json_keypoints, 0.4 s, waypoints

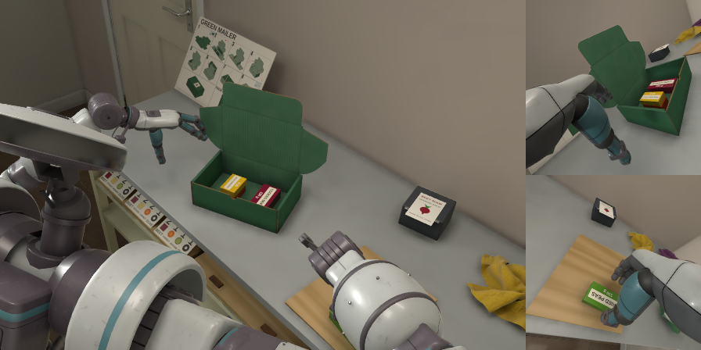R 474 -438 96, -6 5 -100, 83 -55 -8, 77, tips 21 9 153, 30 106 155, 6 106 155. L 750 205 139, 30 -27 -91, -69 60 -41, 119, tips 21 14 152, 29 -128 154, 6 -130 154. Base. Camera -271 -556 1059, 70 34 -63, 45 -89 2
{"right": {"points": [482.1, -443.1, 215.6, 434.0, -411.2, 99.8, 514.5, -463.9, 92.1], "thumb": [21.3, 9.3, 153.2], "index": [30.2, 105.9, 154.6], "middle": [5.6, 106.4, 154.7]}, "left": {"points": [714.0, 237.1, 248.8, 702.6, 246.4, 110.9, 798.2, 162.8, 167.4], "thumb": [21.3, 14.1, 151.6], "index": [29.4, -128.2, 154.0], "middle": [5.9, -130.4, 154.5]}, "base": [0.0, 0.0, 0.000]}

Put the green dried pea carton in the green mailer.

{"right": {"points": [482.8, -445.0, 153.7, 432.2, -410.7, 38.2, 517.9, -468.0, 29.9], "thumb": [21.3, 6.3, 153.2], "index": [30.2, 109.9, 154.6], "middle": [5.7, 110.4, 154.7]}, "left": {"points": [713.9, 237.1, 248.8, 702.5, 246.5, 110.9, 798.1, 162.8, 167.4], "thumb": [22.0, 13.8, 151.6], "index": [29.5, -130.0, 153.7], "middle": [6.0, -129.9, 154.0]}}
